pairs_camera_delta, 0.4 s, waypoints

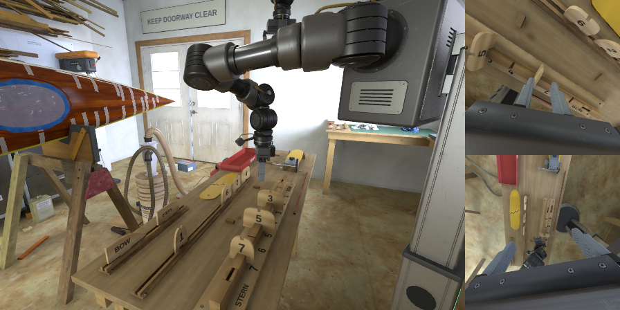R 194 -420 933, 0 96 27, 100 1 -4, 110. L 107 76 843, 0 96 28, 6 -28 96, 32. Base. Camera 455, 0 -96 -28

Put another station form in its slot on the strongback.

R: position x=-1 y=+0 z=+0 | L: position x=-69 y=-19 z=+32 rotation rx=+0.0 ry=-34.8 rz=-10.2 | base forward=+0 left=+0 turn_left=+0.0
